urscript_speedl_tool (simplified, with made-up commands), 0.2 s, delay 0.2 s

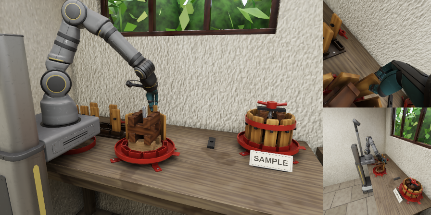R -39 256 951, 2 100 1, 32 -2 95, 8, tips 13 28 104, 19 49 105, 5 48 106. Base. Camera 444, 0 26 97, 100 0 0

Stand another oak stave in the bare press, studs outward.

speedl(in_tool([0.000, 0.001, 0.026, -0.01, 0.01, -0.01]), a=5)
rq_move(255)
set_thumb([0.000, 0.000, 0.000])
set_index([0.000, 0.000, 0.000])
set_middle([0.000, 0.000, 0.000])
set_base([0.000, 0.000, 0.00])
